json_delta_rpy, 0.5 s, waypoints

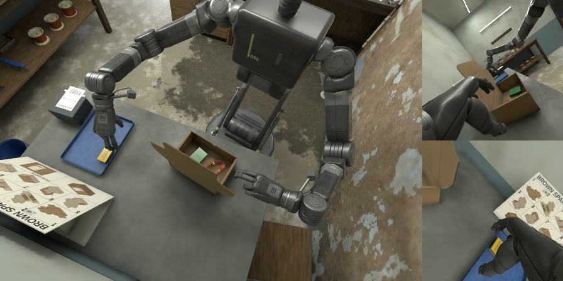R 587 -348 105, -1 1 -100, 89 46 0, 84, tips 15 -3 124, 24 96 126, 6 96 125, -10 40 66, -21 39 59. L 484 167 143, 2 -56 -83, -9 82 -56, 80, tips 15 1 124, 24 -94 125, 6 -94 125, -10 -40 66, -21 -39 59. Base. Camera 724 132 900, -37 -19 -91, -53 85 4

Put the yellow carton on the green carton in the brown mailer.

{"right": {"position": {"x": 76.1, "y": -40.0, "z": -15.3}, "rotation": {"roll": -0.4, "pitch": -0.4, "yaw": -19.0}, "thumb": {"thumb_x": 0.1, "thumb_y": 0.1, "thumb_z": 0.0}, "index": {"index_x": 0.0, "index_y": -0.5, "index_z": -0.1}, "middle": {"middle_x": 0.0, "middle_y": -0.4, "middle_z": 0.0}, "little": {"little_x": 0.3, "little_y": 0.0, "little_z": 0.1}}, "left": {"position": {"x": -0.5, "y": 0.1, "z": 0.1}, "rotation": {"roll": -0.1, "pitch": 0.0, "yaw": 0.0}, "thumb": {"thumb_x": 0.1, "thumb_y": -0.1, "thumb_z": 0.0}, "index": {"index_x": 0.0, "index_y": -0.2, "index_z": 0.0}, "middle": {"middle_x": 0.0, "middle_y": -0.2, "middle_z": 0.0}, "ring": {"ring_x": 0.0, "ring_y": -0.1, "ring_z": -0.7}, "little": {"little_x": 0.5, "little_y": -0.5, "little_z": -1.3}}, "base": {"forward": -0.1, "left": 0.5, "turn_left": 0.0}}
